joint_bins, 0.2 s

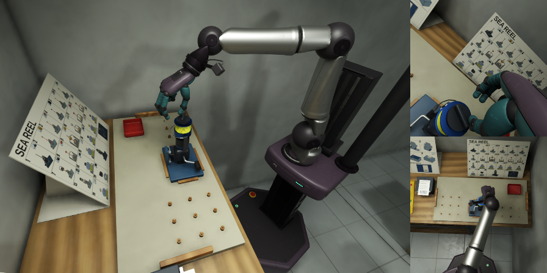R joints 36 11 0 84 19 53 -33, 510 -253 1100, 0 0 -100, 98 -19 0, 31, tips 14 28 123, 24 74 125, 7 74 126, -10 40 66, -21 39 60. Torso joints 575. Base. Camera 809 232 1484, -52 -57 -64, -79 61 9

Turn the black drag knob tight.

126 124 130 133 130 128 124 103 127 125 128 128 128 128 128 128 128 128 128 128 128 128 128 128 128 128 128
